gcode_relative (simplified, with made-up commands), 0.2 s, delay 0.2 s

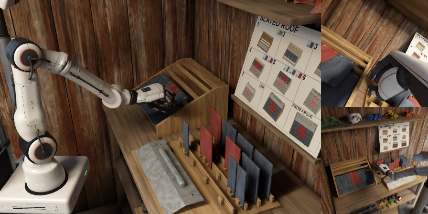R 532 381 175, 50 32 -81, 73 35 59, 18, tips 21 47 177, 33 86 178, 9 86 178, -14 57 94, -30 55 85. Base. Camera 647 -1070 928, -9 88 -46, 100 8 -4

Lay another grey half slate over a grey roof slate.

G91 G1 X11.8 Y-32.8 Z15.8 A-2.4 B4.7 C-0.5 S17.9
